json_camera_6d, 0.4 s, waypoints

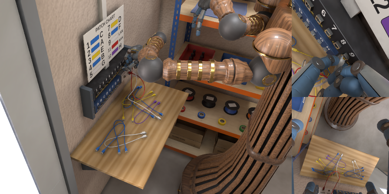R 349 -378 1455, 8 87 49, -71 40 -58, 195, tips 0 -110 179, 109 0 179, 0 109 179, -109 0 179. L -120 -182 1603, -68 46 56, -71 -60 -36, 0, tips 0 -21 148, 13 -4 181, 0 24 104, -15 -2 182. Base. Camera 1254, 5 -75 -66
{"right": {"position": [0.349, -0.378, 1.455], "rotation": [0.702, 0.301, -0.646, -0.708, 0.399, -0.583], "gripper": 0.195, "thumb": [0.000, -0.110, 0.179], "index": [0.109, 0.000, 0.179], "middle": [0.000, 0.109, 0.179], "ring": [-0.109, 0.000, 0.179]}, "left": {"position": [-0.120, -0.182, 1.603], "rotation": [-0.173, 0.648, -0.742, -0.709, -0.605, -0.362], "gripper": 0.000, "thumb": [0.000, -0.021, 0.148], "index": [0.013, -0.004, 0.181], "middle": [0.000, 0.024, 0.104], "ring": [-0.015, -0.002, 0.182]}, "base": [0.000, 0.000, 0.000]}

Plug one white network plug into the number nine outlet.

{"right": {"position": [0.349, -0.378, 1.455], "rotation": [0.700, 0.299, -0.648, -0.709, 0.396, -0.583], "gripper": 0.195, "thumb": [0.000, -0.110, 0.179], "index": [0.109, 0.000, 0.179], "middle": [0.000, 0.109, 0.179], "ring": [-0.109, 0.000, 0.179]}, "left": {"position": [-0.122, -0.184, 1.606], "rotation": [-0.202, 0.643, -0.739, -0.706, -0.618, -0.345], "gripper": 0.000, "thumb": [0.000, -0.026, 0.140], "index": [-0.001, -0.001, 0.174], "middle": [0.000, 0.026, 0.112], "ring": [-0.002, -0.002, 0.175]}, "base": [0.000, 0.000, 0.000]}
